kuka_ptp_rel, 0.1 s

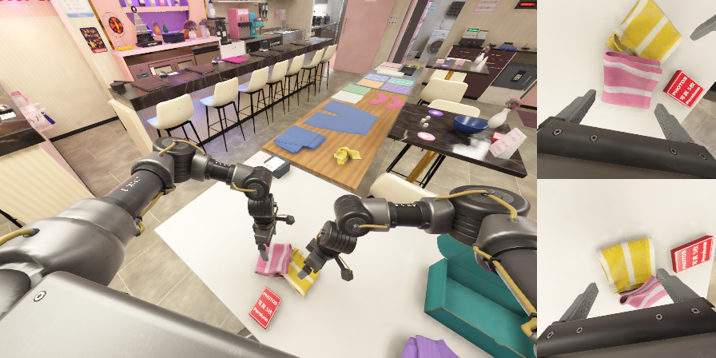R joints 78 16 -108 111 -62 -18 119, 393 -60 102, -2 19 -98, -88 47 11, 103. L joints 77 20 -105 103 -66 -9 81, 423 96 103, -11 -16 -98, -99 1 11, 102. Torso joints 835. Base. Head 15 45. Camera 129 21 754, 68 18 -71, 26 -97 0

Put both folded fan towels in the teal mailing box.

R: PTP_REL {A1 -0.86, A2 -0.18, A3 -0.30, A4 -1.36, A5 0.64, A6 -0.32, A7 -1.29}
L: PTP_REL {A1 -0.87, A2 -0.39, A3 -0.34, A4 -1.19, A5 0.61, A6 -0.49, A7 -0.89}
